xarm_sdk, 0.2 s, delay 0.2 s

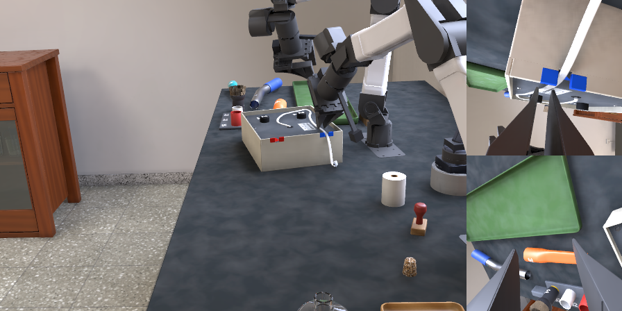R 194 -471 173, -26 -47 -84, 22 82 -53, 60. L 229 -230 88, 13 -74 -66, 98 17 1, 14. Camera 537 1012 478, -7 -94 -34, -99 9 -5
right.set_servo_cartesian([193.7, -470.8, 173.0, -147.8, -6.3, 160.7])
right.set_gripper_position(676)
left.set_servo_cartesian([228.9, -229.7, 87.8, 179.5, 48.4, 99.6])
left.set_gripper_position(155)

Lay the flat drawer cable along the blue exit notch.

right.set_servo_cartesian([193.6, -470.7, 172.7, -147.7, -6.4, 160.6])
left.set_servo_cartesian([229.2, -230.4, 88.3, 179.4, 48.6, 99.5])
left.set_gripper_position(227)
